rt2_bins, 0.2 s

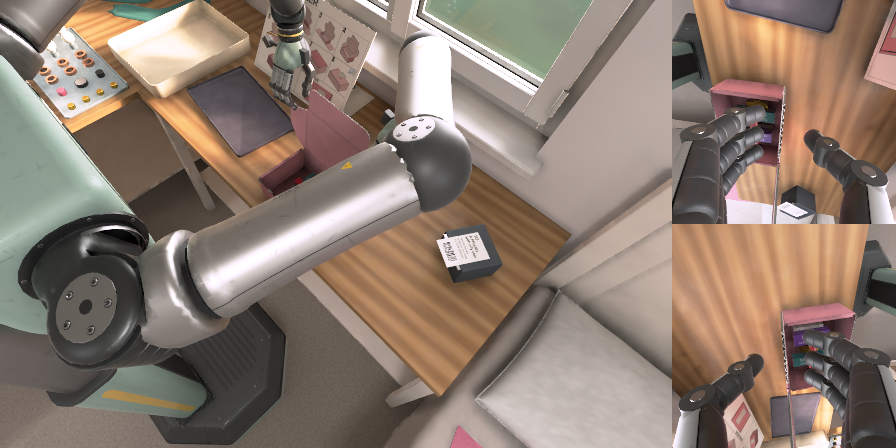R 611 -167 1013, -12 17 -98, -99 2 12, 40, tips 0 -30 145, 23 28 146, 0 28 146, -23 28 147. L 615 142 1013, -11 -17 -98, 99 0 -11, 40, tips 0 29 145, 23 -27 147, 0 -28 147, -23 -28 147. Base. Camera 148 -462 1696, 36 33 -87, 72 -69 3

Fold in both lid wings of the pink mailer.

0 125 132 107 128 129 124 173 128 128 128 128 128 128 128 128 128 128 128 128 126 125 107 128 128 131 174 128 128 128 128 128 128 128 128 128 128 128 128 128 128 128
